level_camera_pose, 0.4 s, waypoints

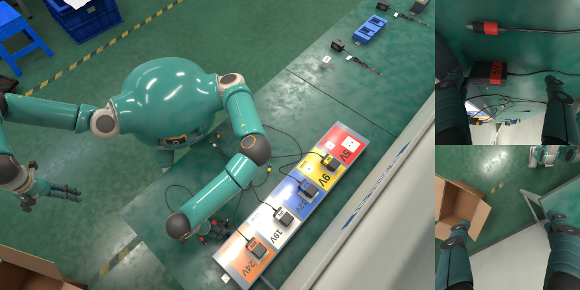R -532 840 293, 0 100 0, 96 0 28, 126, tips 0 -75 146, 12 74 147, -12 74 147. L -54 1007 283, 33 89 33, -70 0 72, 126, tips 0 75 146, 12 -74 146, -12 -74 147. Base. Camera 1841, -3 86 50, 100 3 0
R367710323500600500596500528126t500500500i500500500m500500500 L487752321533589533430500572126t500500500i500500500m500500500 B500500500

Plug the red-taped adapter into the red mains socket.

L484752324532588534430497572109t500488500i500513501m500510500
